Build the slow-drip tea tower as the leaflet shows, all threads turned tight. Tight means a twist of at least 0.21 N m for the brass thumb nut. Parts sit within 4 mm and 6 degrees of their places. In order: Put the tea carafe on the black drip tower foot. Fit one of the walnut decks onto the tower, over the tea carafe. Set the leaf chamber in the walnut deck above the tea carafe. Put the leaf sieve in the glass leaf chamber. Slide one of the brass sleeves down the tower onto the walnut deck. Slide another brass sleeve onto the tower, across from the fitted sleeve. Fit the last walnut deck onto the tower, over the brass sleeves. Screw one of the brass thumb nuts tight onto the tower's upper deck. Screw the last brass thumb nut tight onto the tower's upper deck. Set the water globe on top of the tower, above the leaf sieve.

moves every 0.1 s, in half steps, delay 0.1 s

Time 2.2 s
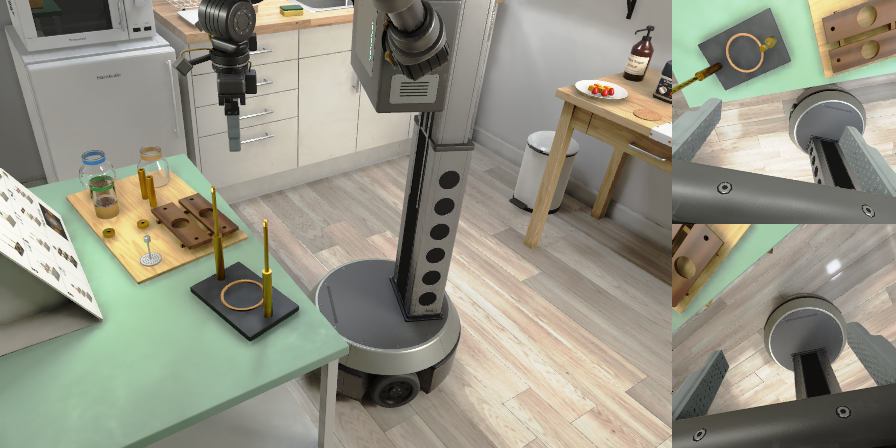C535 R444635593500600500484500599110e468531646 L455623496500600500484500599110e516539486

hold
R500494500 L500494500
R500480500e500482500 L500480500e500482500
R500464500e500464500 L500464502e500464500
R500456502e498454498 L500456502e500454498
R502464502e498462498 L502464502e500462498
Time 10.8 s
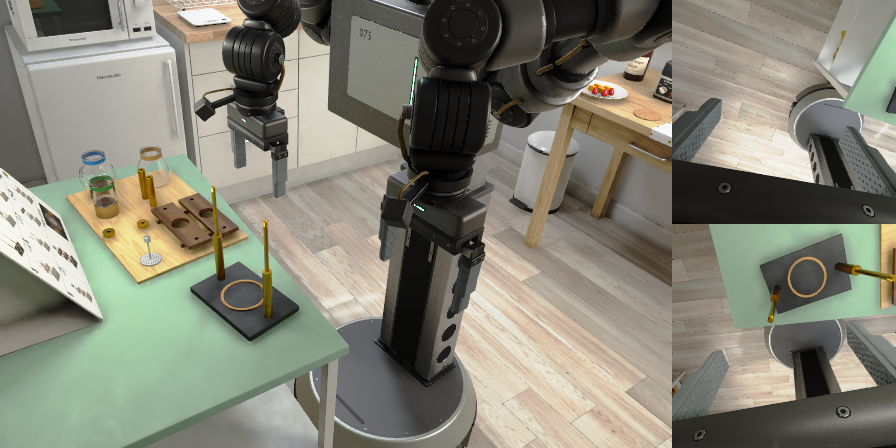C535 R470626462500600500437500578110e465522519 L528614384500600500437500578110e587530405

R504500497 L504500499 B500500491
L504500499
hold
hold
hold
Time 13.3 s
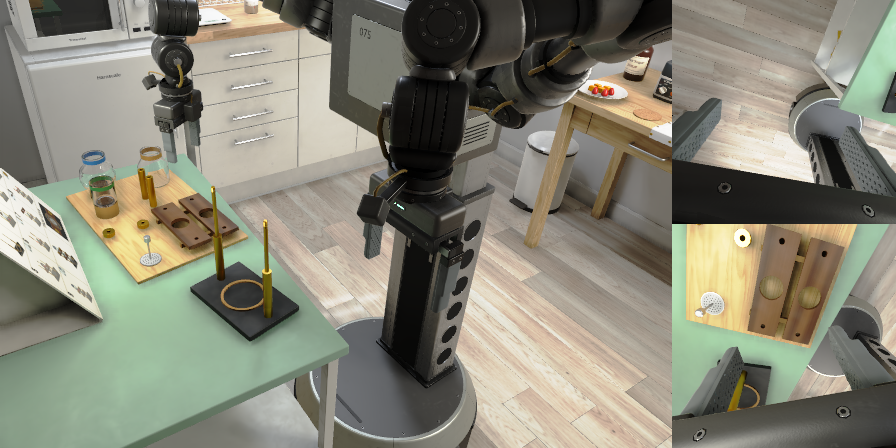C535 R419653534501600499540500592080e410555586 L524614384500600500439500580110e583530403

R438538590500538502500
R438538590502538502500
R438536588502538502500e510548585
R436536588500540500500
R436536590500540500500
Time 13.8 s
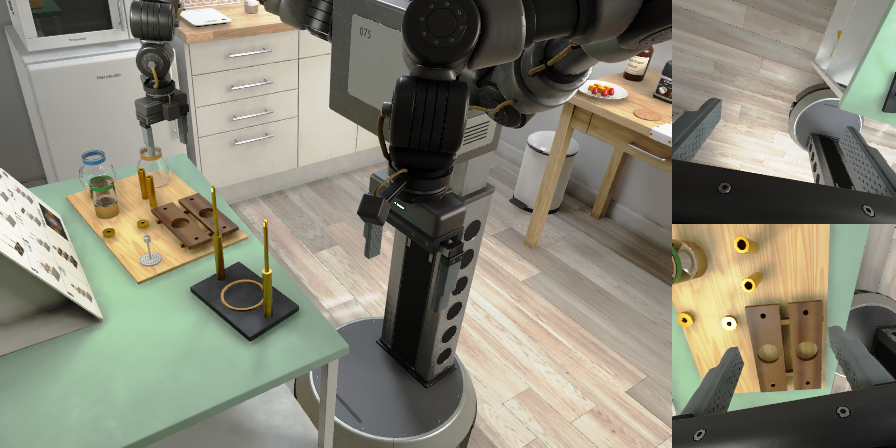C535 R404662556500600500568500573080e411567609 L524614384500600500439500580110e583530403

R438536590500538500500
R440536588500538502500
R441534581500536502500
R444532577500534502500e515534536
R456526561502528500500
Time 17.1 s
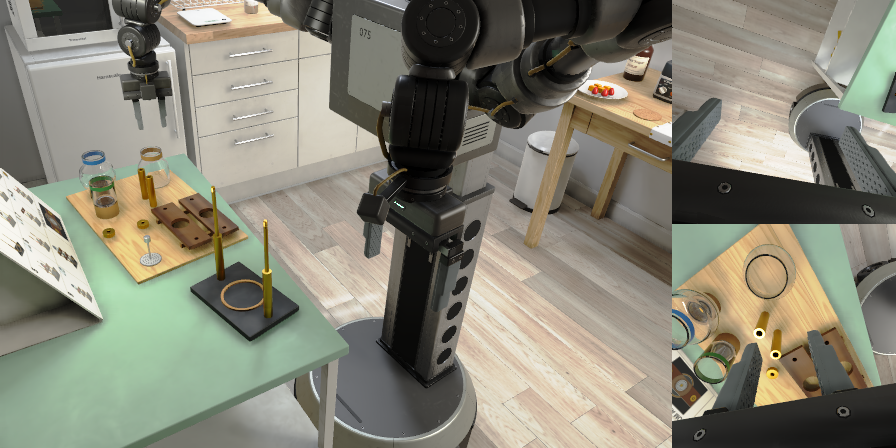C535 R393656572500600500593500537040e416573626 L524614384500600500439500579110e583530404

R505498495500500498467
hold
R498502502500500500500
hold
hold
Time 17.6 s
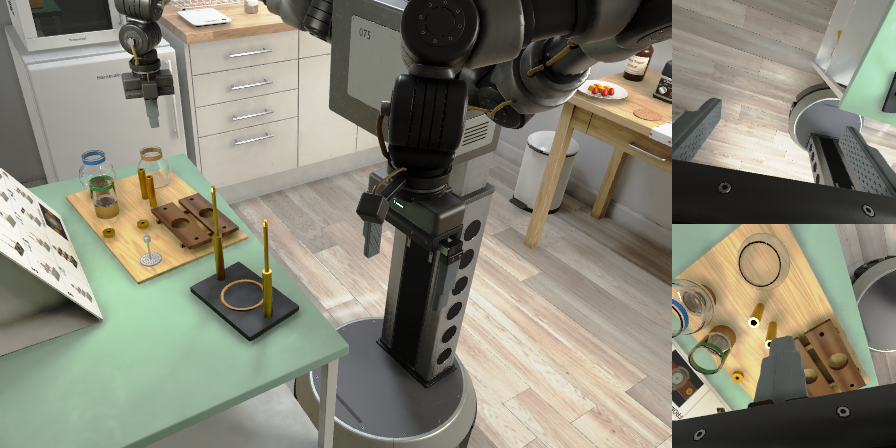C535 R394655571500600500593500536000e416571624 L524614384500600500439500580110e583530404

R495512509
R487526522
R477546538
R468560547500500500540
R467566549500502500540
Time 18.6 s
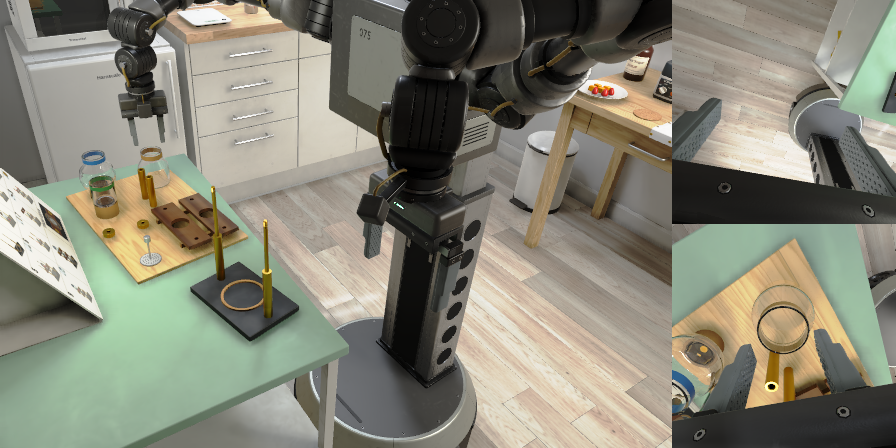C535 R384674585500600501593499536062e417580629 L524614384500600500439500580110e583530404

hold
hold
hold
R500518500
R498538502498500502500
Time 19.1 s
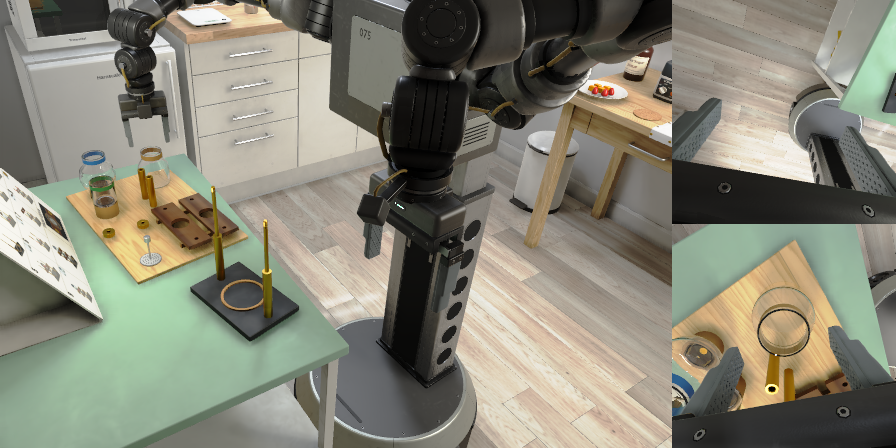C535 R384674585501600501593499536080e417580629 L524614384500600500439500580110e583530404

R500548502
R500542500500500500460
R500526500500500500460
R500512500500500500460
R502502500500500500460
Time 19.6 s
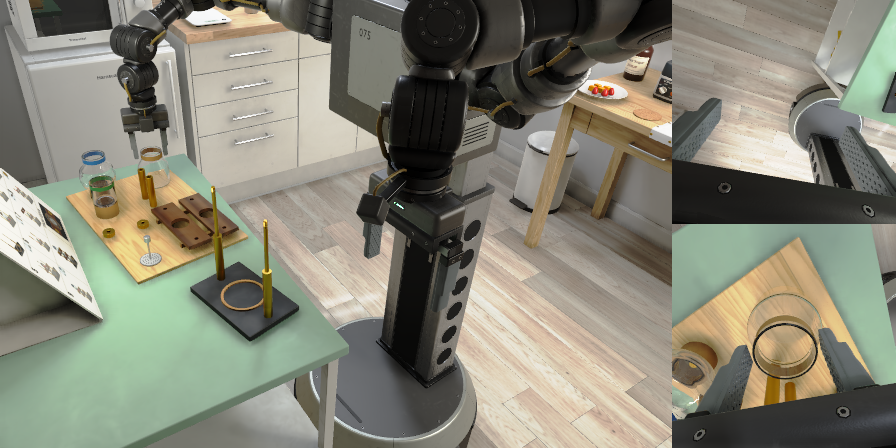C535 R384684585500600500593500536054e416584627 L524614384500600500439500580110e583530404

R500500500500500500490
R500500500500500500490
R500500500500500500490
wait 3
R502480500
R505458495
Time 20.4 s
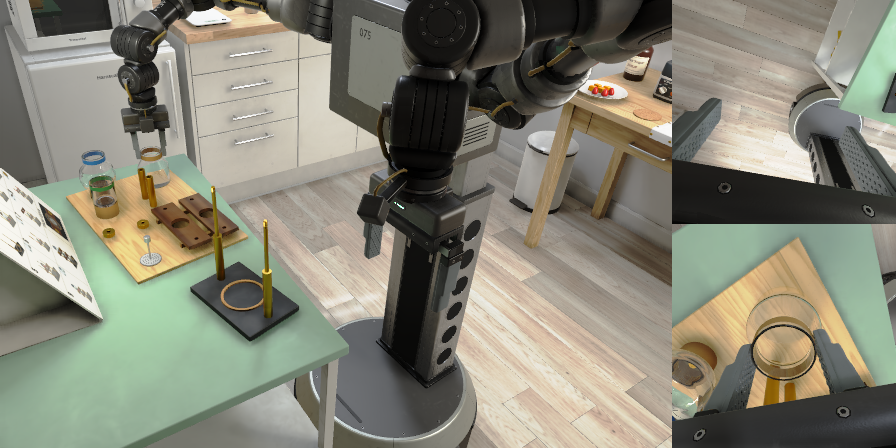C535 R384684585500600500593500536054e416584627 L524614384500600500439500580110e583530404

R523436480
R547424461
R567428446
R577436434
R580444428
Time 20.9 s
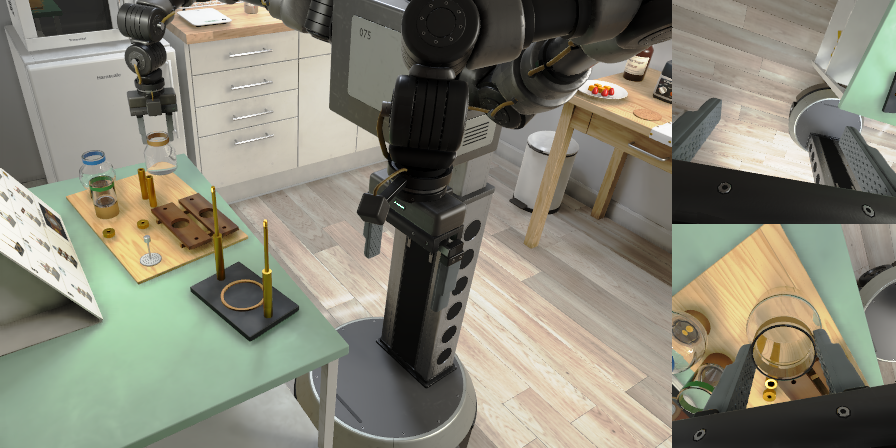C535 R394668577499600500593501536054e417579629 L524614384500600500439500579110e583530404

R580446426e483458454
R580448424e481446442
R580446422e480444434
R577446418e481444424
R572446415e487430411
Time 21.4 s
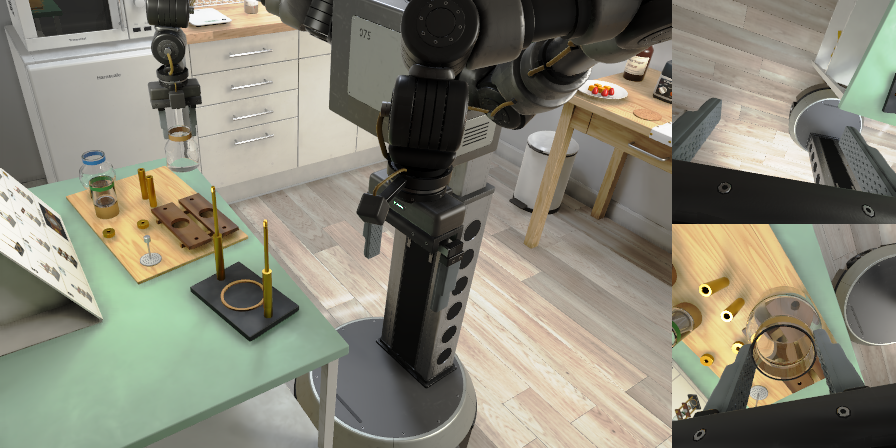C535 R413655559499600500593501536054e413569618 L524614384500600500439500579110e583530404

R570448415e494426404
R568446413e501428399
R566446410e505438398
R563446408e511442397
R559448408e518446400
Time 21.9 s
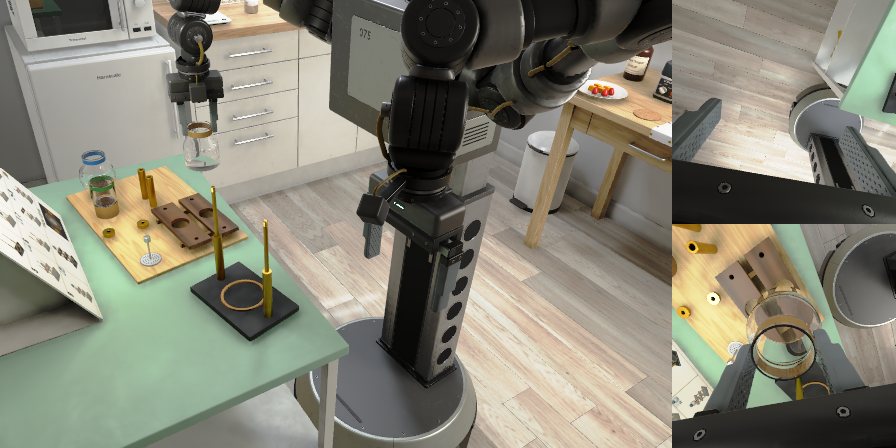C535 R430641537500600500593500536054e412552594 L524614384500600500439500580110e583530404

R557446407e524448403
R555446405e531452405
R553448405e535456408
R550448402e542458411
R546450400e546464412
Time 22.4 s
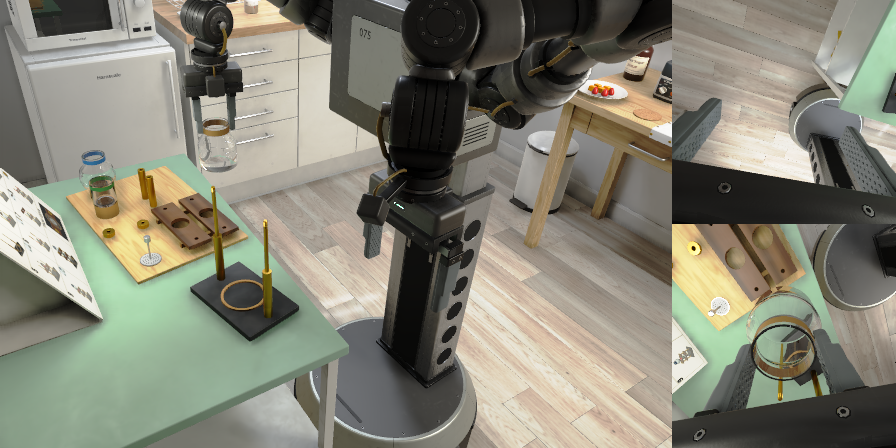C535 R444628514500600501593500536054e419539569 L524614384500600500439500580110e583530404

R544460397e546474410
R539472393e547484406
R538484389e550494402
R536498388e552504401
R533522394e546522402
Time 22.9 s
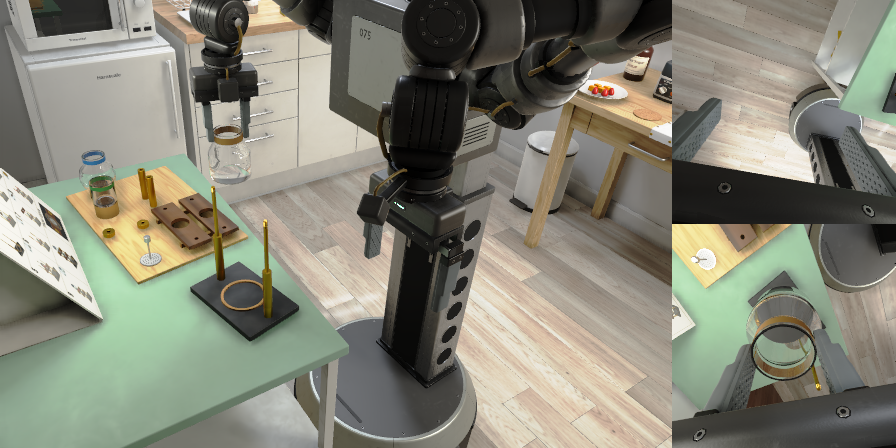C535 R455621484500600501593500536054e434534540 L524614384500600500439500580110e583530404

R527550409e537538410
R518582441
R506606473
R499620494
R498622502
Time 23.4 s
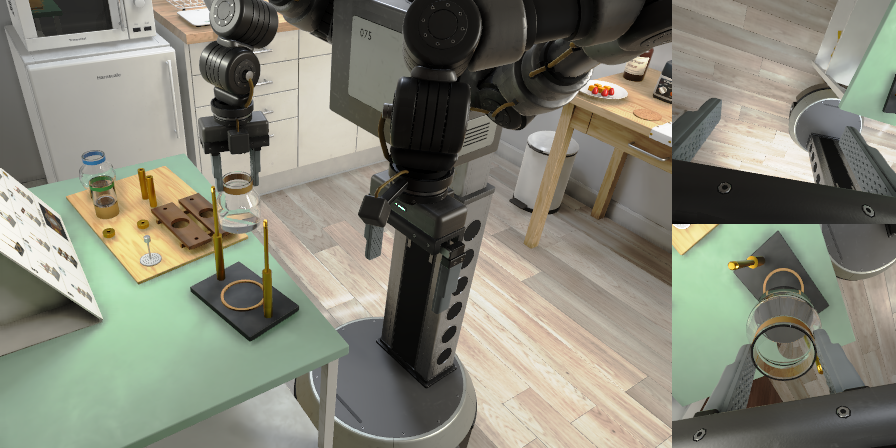C535 R460638470500600501593500536054e438544525 L524614384500600500439500580110e583530404

R499622504
R500620502
R502616502
R500604502
R498582502
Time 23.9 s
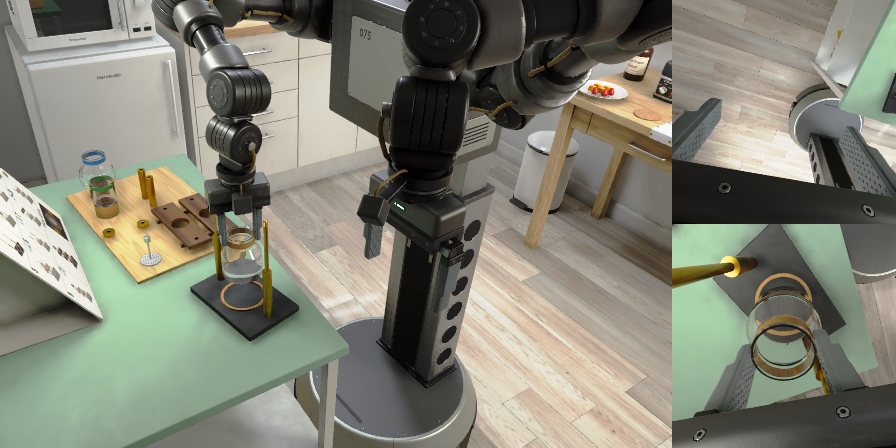C535 R460668471500600501593500536054e434565517 L524614384500600500439500580110e583530404

R498556502
R500528502
R502510502
hold
R500498500
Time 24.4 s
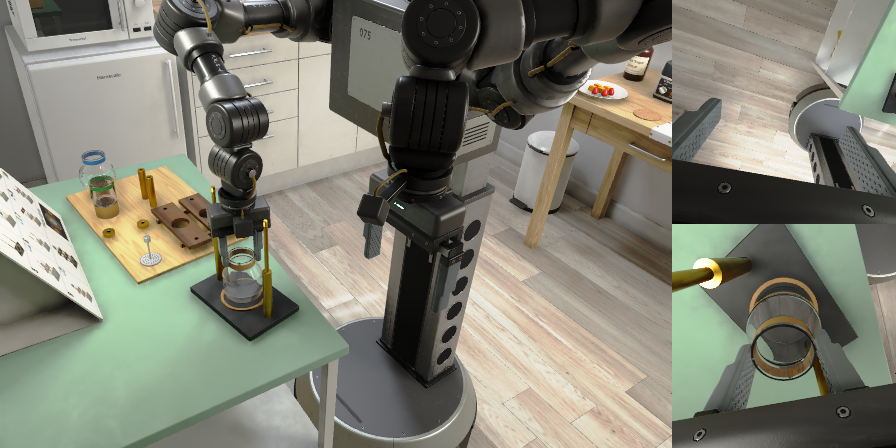C535 R460678471500600500593500536054e433575515 L524614384500600500439500580110e583530404

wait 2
R500500502
R498504502
R498508502
R500512502
R500512500
R500512500
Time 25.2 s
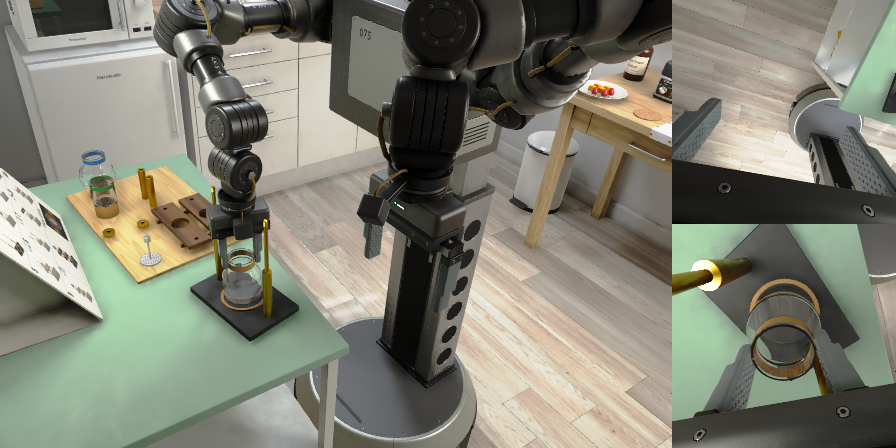C535 R459680471500600500593500536054e433577515 L524614384500600500439500580110e583530404

R500508500
hold
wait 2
R500500500500500500516
R500498500
R500482502
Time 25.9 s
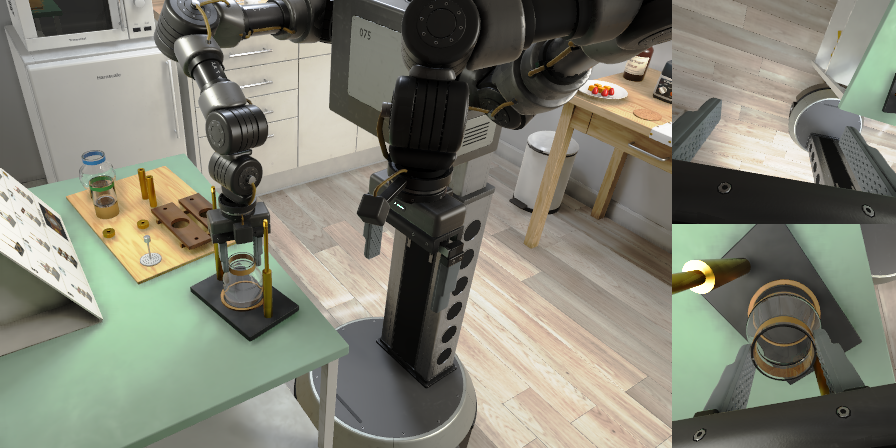C535 R459682471500600500593500536054e433578515 L524614384500600500439500580110e583530404

R500460502
R498432502
R497412505
R490398514500498500500
R483394523500496500500
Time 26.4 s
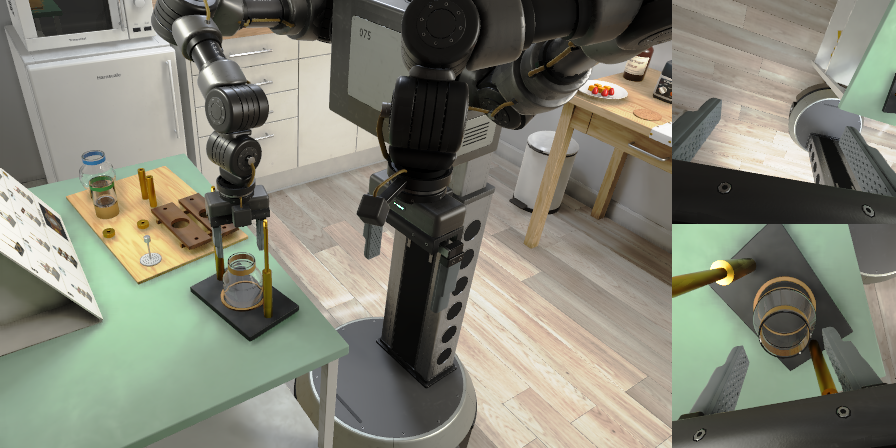C535 R459667472500600500593500536070e432565519 L524614384500600500439500580110e583530404

R474398532500492500500
R468404541500492500500
R459420554500490500500
R453440563500488500500
R449492568502486500500
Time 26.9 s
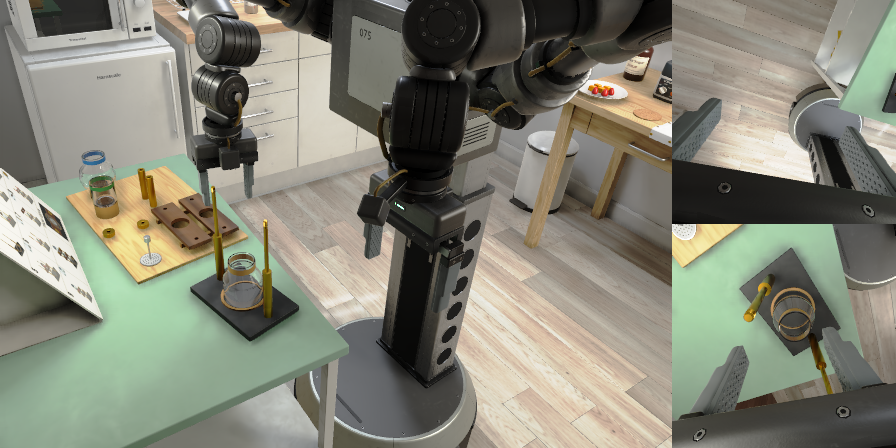C535 R452646480500600499591501541070e428551532 L524614384500600500439500580110e583530404

R447540568502486500495e460516556
R447572566502488500500
R448578562500488500500
R450580562500488500500
R453578563500488500500
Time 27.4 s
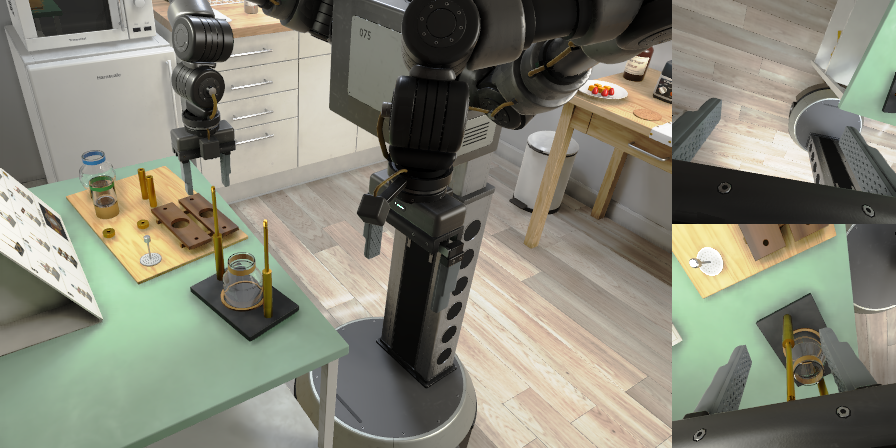C535 R439654496500600500586500551065e418555546 L524614384500600500439500580110e583530404

R453580563500488500500
R454582561500488500500
R456584557500488500500
R459586552500490500500e475574548
R463584550500490500500e479576548
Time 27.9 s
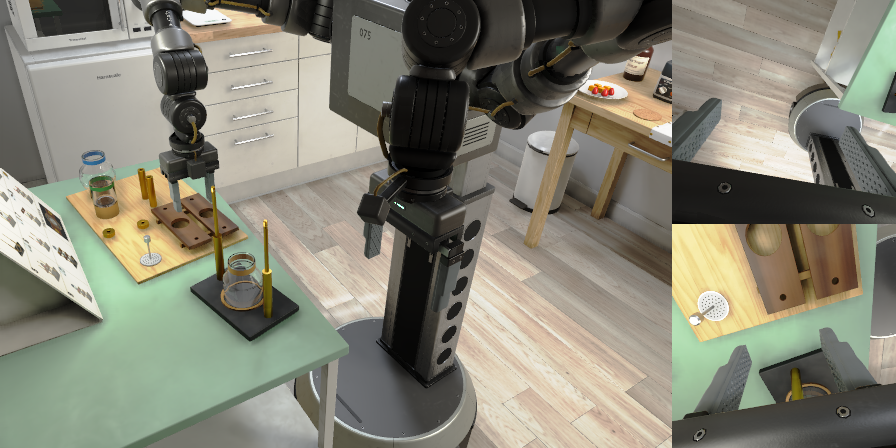C535 R427676513500600500579500561065e408574561 L524614384500600500439500580110e583530404

R466580545500492500500e483574547
R473562534500494500500e489564538
R483542523500496500500e492546529
R492520511
R499506504
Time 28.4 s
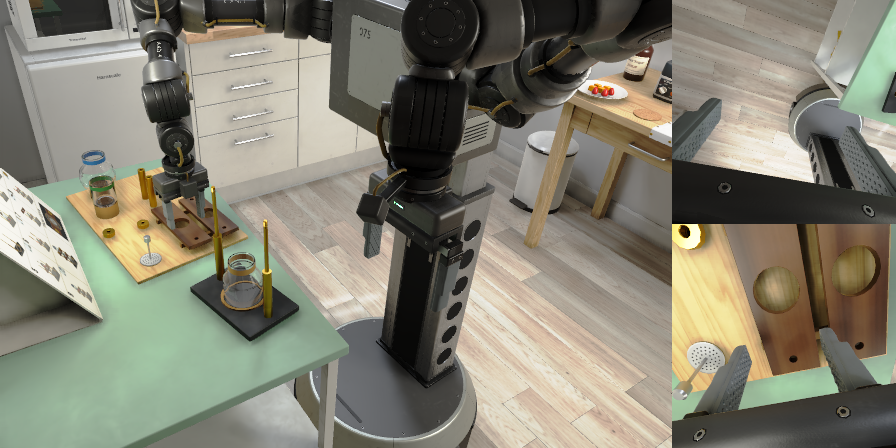C535 R420692521501600500576499565065e405587569 L524614384500600500439500580110e583530404

hold
R500500500
hold
R497508505
R494522513
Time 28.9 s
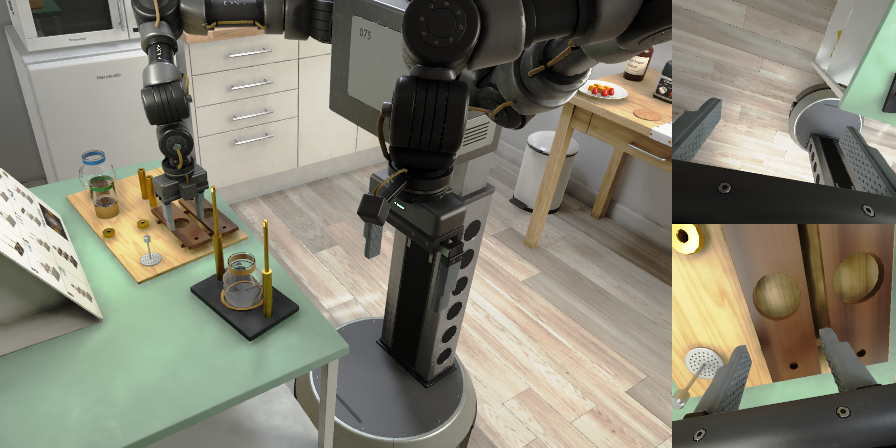C535 R420693522500600500576500565065e405588569 L524614384500600500439500580110e583530404

R494534515
R497540508
R498532502
R500518500
R500504500498500502460
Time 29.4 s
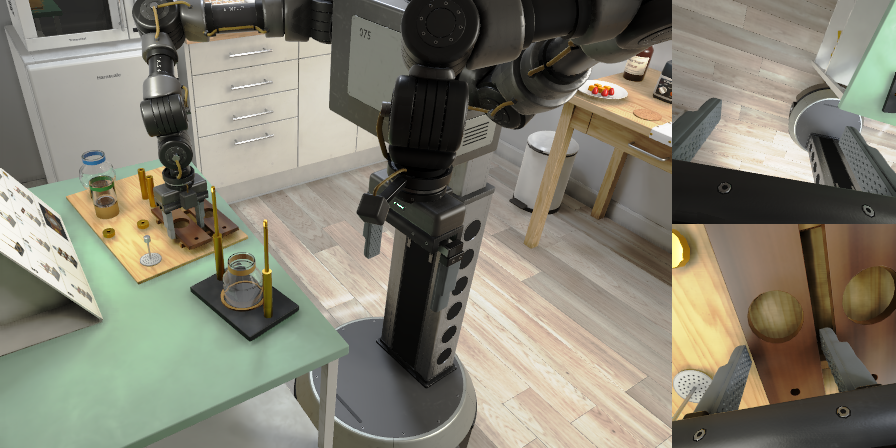C535 R419701524501600500576499565065e405593570 L524614384500600500439500580110e583530404

R502496500498500502460
R500496500500500500460
R500496500500500500490
R500498500500500500490
R500500500500500500490
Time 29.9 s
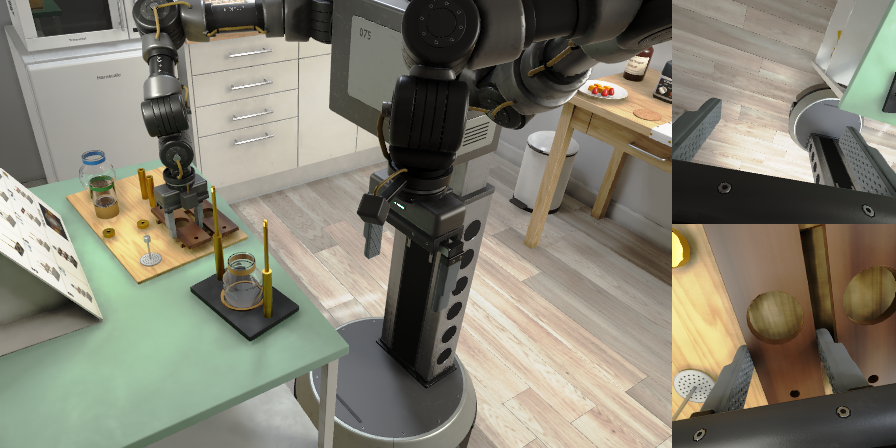C535 R419700524500600500576500565057e405593570 L524614384500600500439500580110e583530404

R500500500
hold
hold
R502480500
R506458497
R517432493
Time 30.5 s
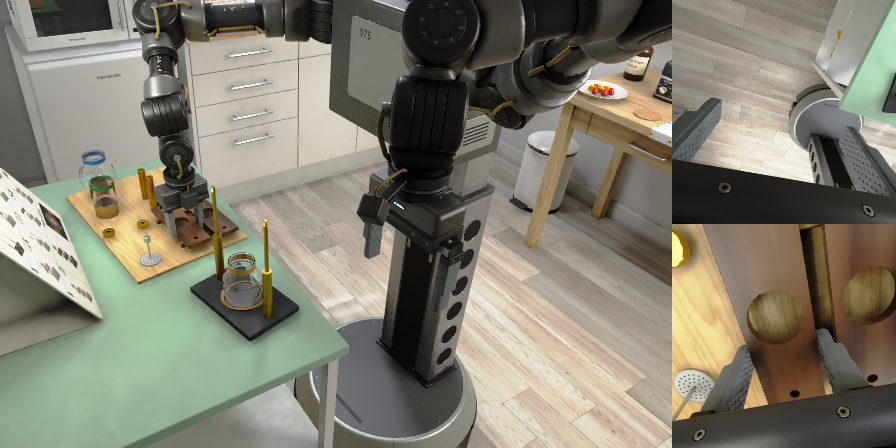C535 R419699524500600500576500565057e405592571 L524614384500600500439500580110e583530404

R534416487
R551410478e506434473
R565412472502498500500
R568414466502496500500
R569416464
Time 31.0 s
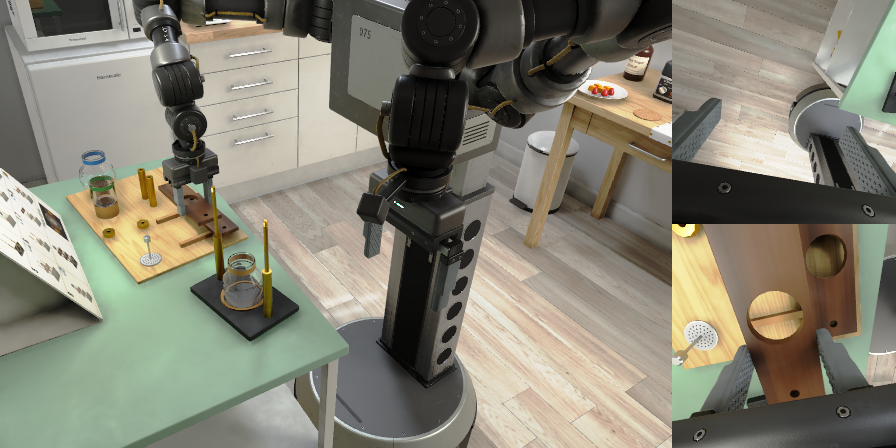C535 R428679520499600499576501566057e406578567 L524614384500600500439500580110e583530404

R565416458500498500500
R562414455500496500500
R560414451
R557416447e539430448
R554418444500498498500e543430451
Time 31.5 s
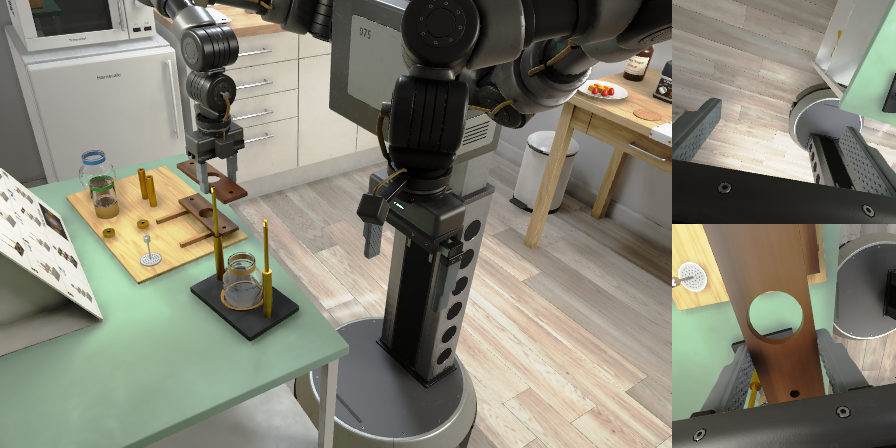C535 R446656508499600500574501568057e414559551 L524614384500600500439500580110e583530404

R552422438500496498500
R552436428500496500500
R552458416500496500500
R546480402500496500500
R539494393500496500500
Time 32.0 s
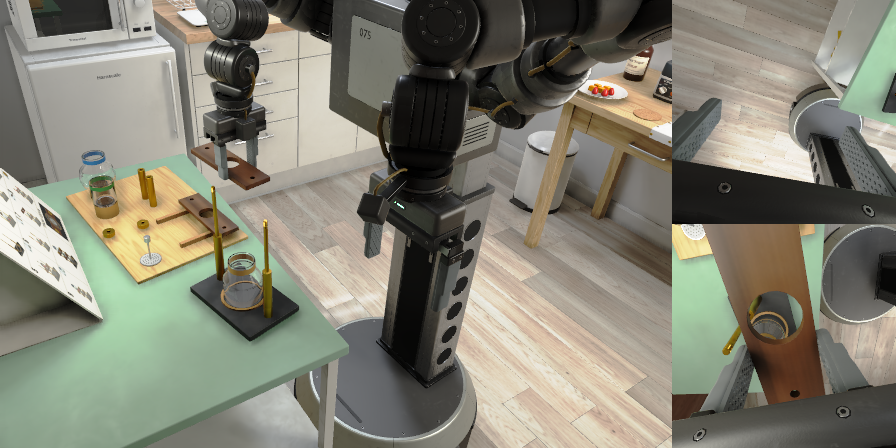C535 R458641493500600500572500570057e424550539 L524614384500600500439500580110e583530404

R529502395500496500500
R520504404498496500500
R514508427
R507514452
R501512478
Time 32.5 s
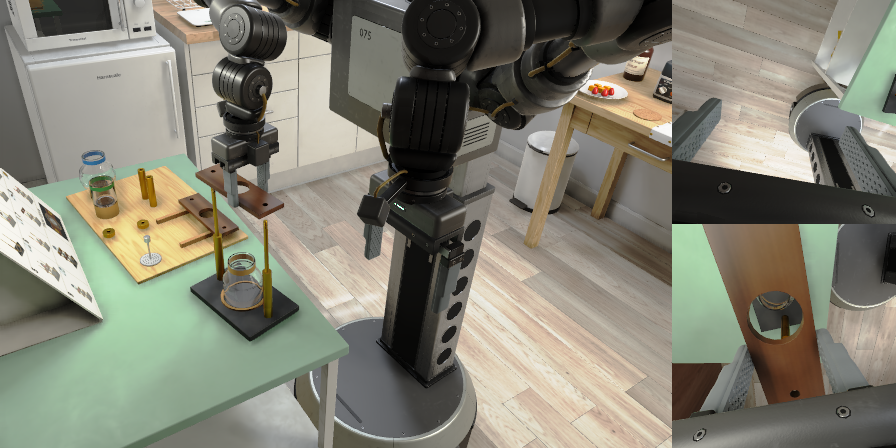C535 R465641467500600500570500572057e439552519 L524614384500600500439500580110e583530404

hold
R498500500
hold
hold
R499500504500498500500
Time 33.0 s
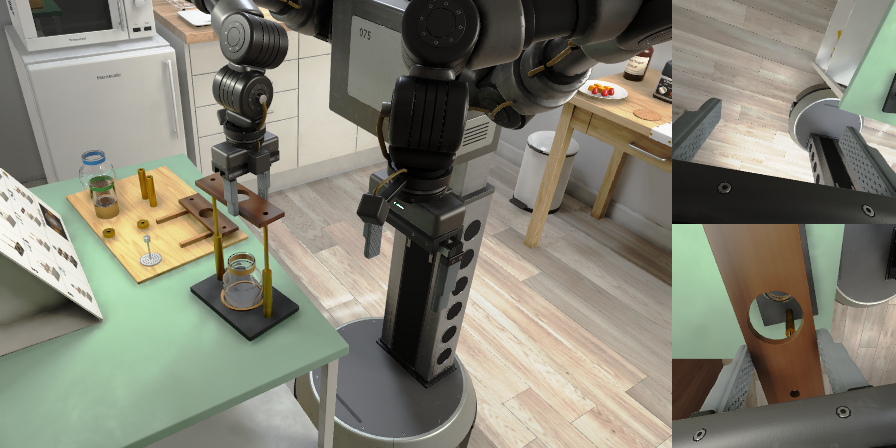C535 R465643466500600500570500572057e439553518 L524614384500600500439500580110e583530404

R497502507
R497504505
R498506502
R500510500
R500512500
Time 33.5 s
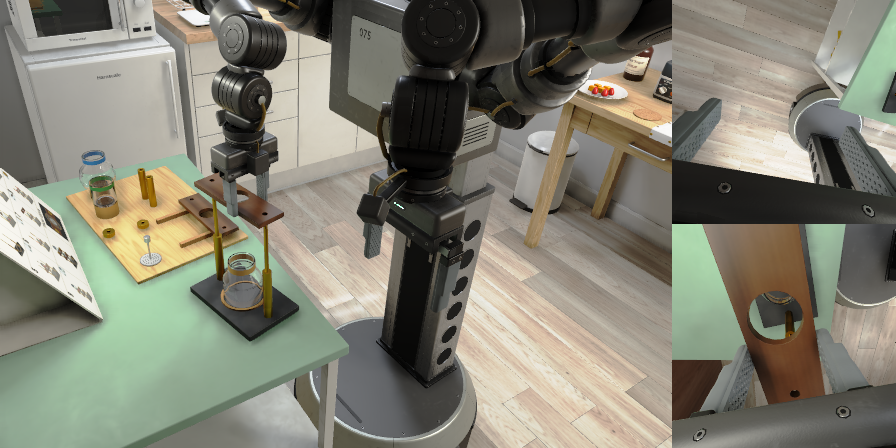C535 R465644466500600500569500572057e438553518 L524614384500600500439500580110e583530404

R500514500
R500518500
R500528502
R500538502
R500554500
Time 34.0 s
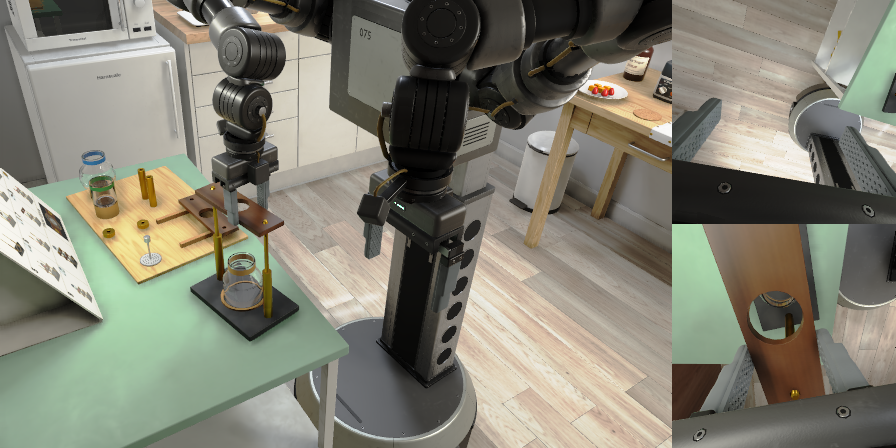C535 R465649466500600500569500572057e438557517 L524614384500600500439500580110e583530404

R500566500e500540484
R500572500
R500570500
R500566502
R500556502
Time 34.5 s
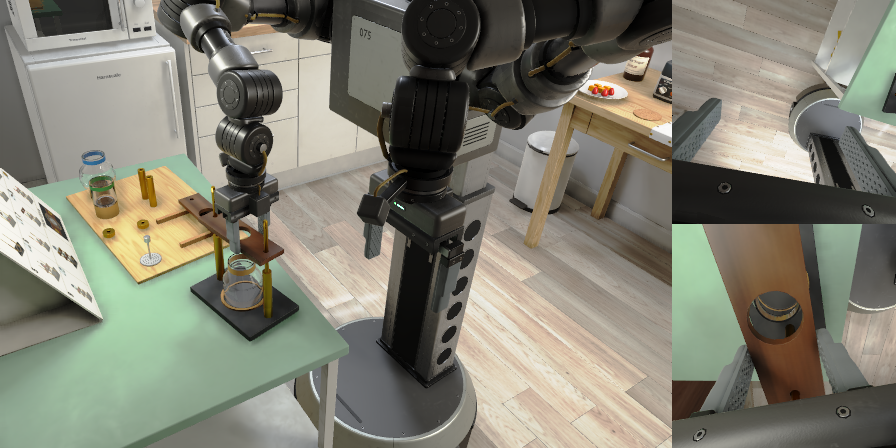C535 R465666466500600500569500572057e437567514 L524614384500600500439500580110e583530404

R500540500
R500526500
R500512500
hold
hold
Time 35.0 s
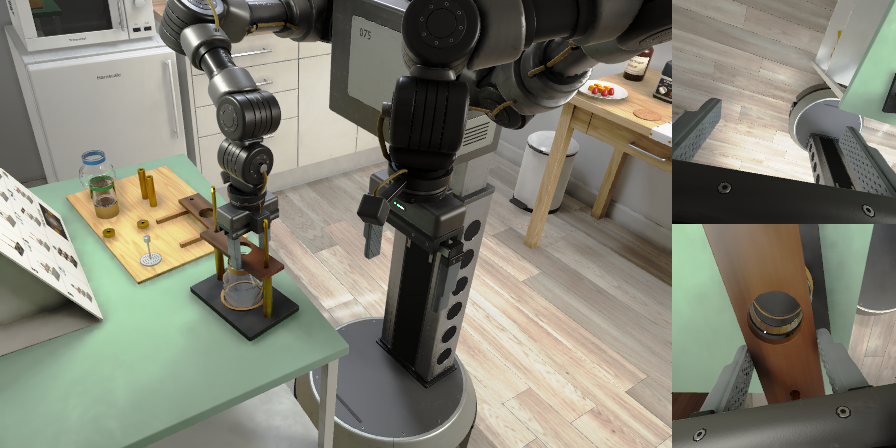C535 R465673466500600500569500572057e437574512 L524614384500600500439500580110e583530404

R500500502500500500516
hold
hold
R500500500
R500490500
R500470500
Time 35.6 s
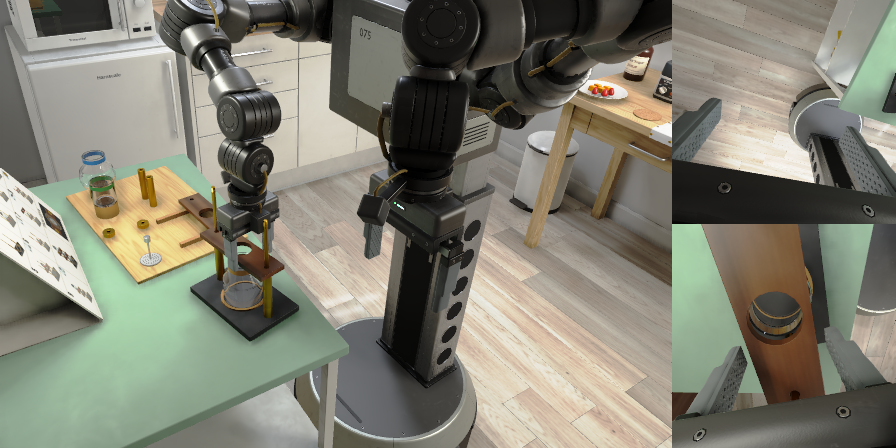C535 R465673466500600500569500572073e437574512 L524614384500600500439500580110e583530404

R487452510
R466442527500502500500
R440452547
R420472564502504500500
R409492572502504500500
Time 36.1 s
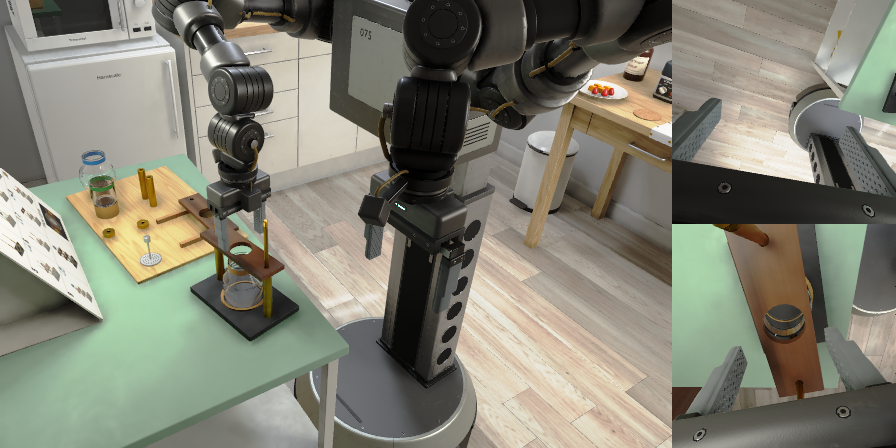C535 R457662472500600499570501572073e429565523 L525614384500600500439500580110e583530404

R406500574500504500500
R408502574500504500500
R408504574500504500500e452492588
R409508572500504500500
R409512572500504500500
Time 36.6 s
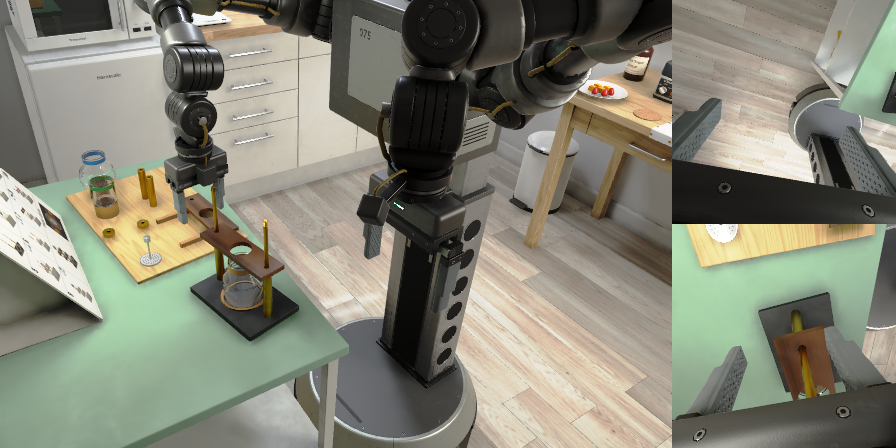C535 R436662489500600500572500569073e418564540 L524614384500600500439500580110e583530404

R407516572500504500500
R408518574502504500500
R408518574502504500507
R409516572500504500500
R409516572500504502500
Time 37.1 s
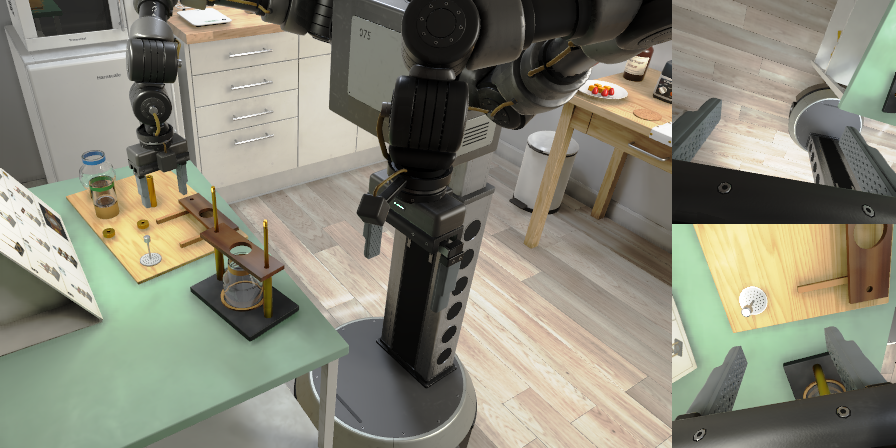C535 R411667509501600500575500567073e408567564 L524614384500600500439500580110e583530404

R409516572500504502500e485520567
R409516572500504500500e487526565
R410516574500506500500e489534562
R409516572e492534554
R409518572500504502500e496524539
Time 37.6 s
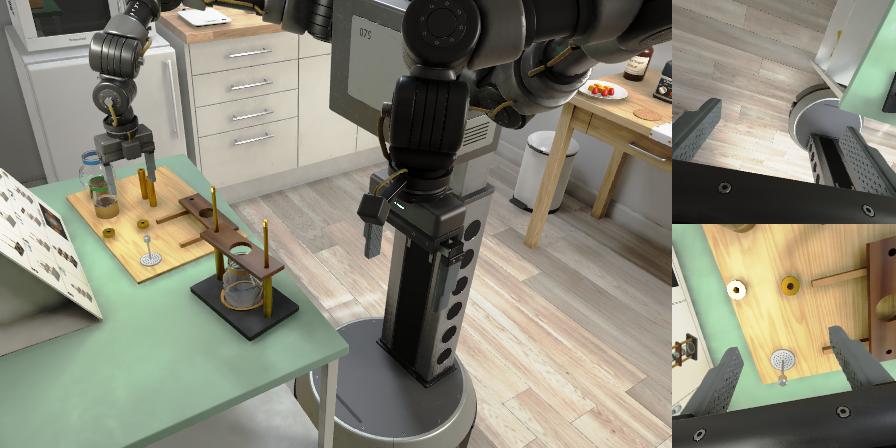C535 R390670525500600500577500564080e406572577 L524614384500600500439500580110e583530404

R411516570500504502500e498516527
R417516567500504500500
R427512557500504500500
R446510542
R466504527
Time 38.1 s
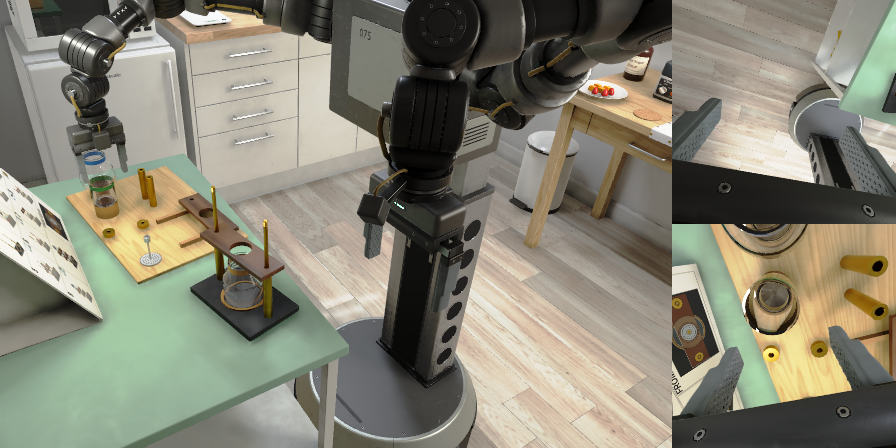C535 R367675543501600500579500561080e405578584 L524614384500600500439500580110e583531404

R486502512
hold
hold
hold
R502512500
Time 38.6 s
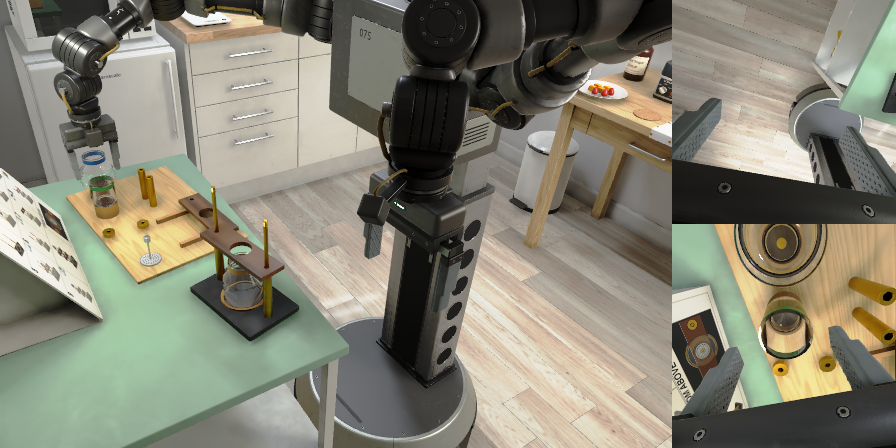C535 R364675545500600500579500561080e405579584 L524614384500600500439500580110e583530404

R502526500
R502538502
R500542500
R502538500
R502530500500500500460
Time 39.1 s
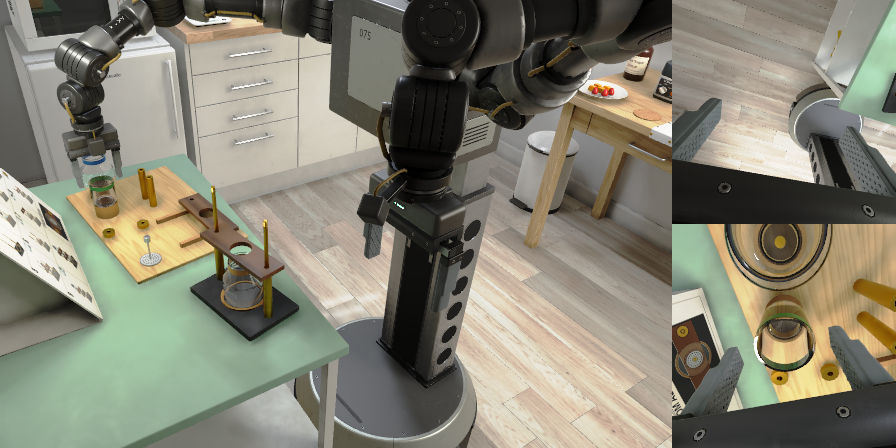C535 R365683546500600500579500561080e404584583 L524614384500600500439500580110e583531404

R500518500500500502460
R500508500500500502460
R500502500500500500460
R500500500500500500460
R500500500500500500490
